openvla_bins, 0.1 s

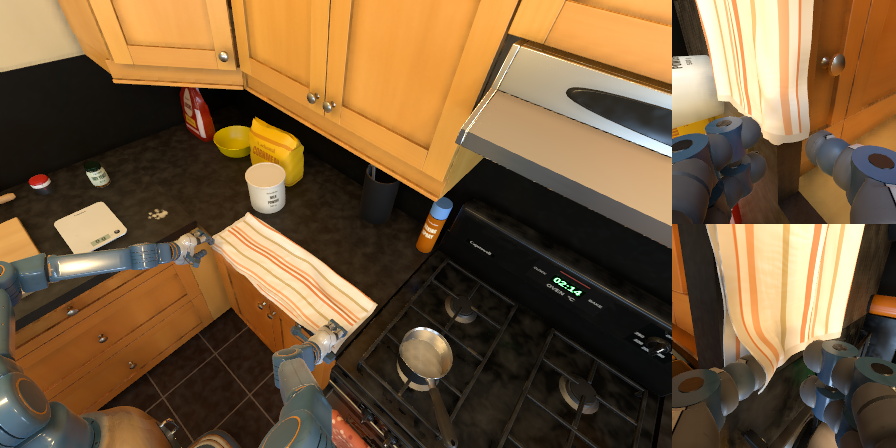R -9 329 936, 46 0 89, 46 -85 -24, 24, tips 0 -24 116, 15 22 118, -15 23 118. L -463 79 1131, 43 -7 90, -41 87 26, 28, tips 0 26 116, 15 -25 117, -15 -24 118. Camera 1870, 8 -67 -74

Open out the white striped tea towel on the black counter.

128 129 128 128 128 128 53 128 128 128 128 128 128 128 128 128 128 128 128 128 128 128 63 128 128 128 128 128 128 128 128 128
